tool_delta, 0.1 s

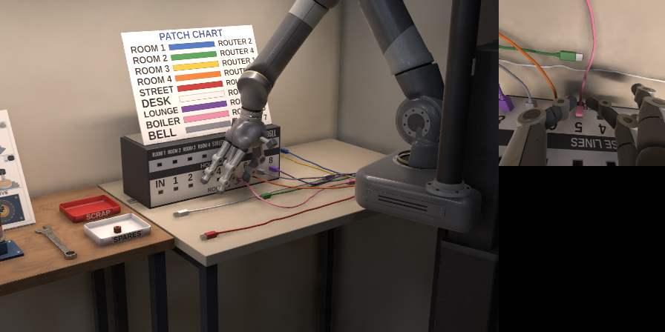R -23 550 1690, -15 98 14, -75 -2 -66, 15, tips 0 -21 175, 30 96 176, 0 17 177, -30 105 172. Base. Camera 604, 0 29 96, 100 0 0

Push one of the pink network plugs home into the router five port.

R507502501499499503494t500504500i500529480m500497501r500520484 B500500500
